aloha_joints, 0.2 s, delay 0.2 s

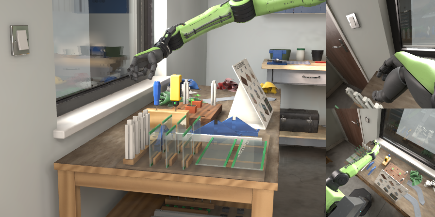R joints -32 78 35 28 158, 321 -814 259, 72 17 -68, 22 -98 -1, 34, tips 15 22 125, 24 71 126, 6 71 125, -10 41 66. Torso joints 829. Base. Camera 1812 -356 451, -95 -24 -19, -25 97 0
[-0.558, 1.368, 0.606, 0.484, 2.759, 0.36, 0.015, 0.022, 0.125, 0.024, 0.071, 0.126, 0.006, 0.071, 0.125, -0.010, 0.041, 0.066, 0.829, 0.000, 0.000, 0.000]

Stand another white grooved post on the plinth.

[-0.558, 1.366, 0.603, 0.486, 2.758, 0.35, 0.015, 0.023, 0.125, 0.024, 0.071, 0.126, 0.006, 0.070, 0.125, -0.010, 0.041, 0.066, 0.829, 0.082, 0.001, 0.035]
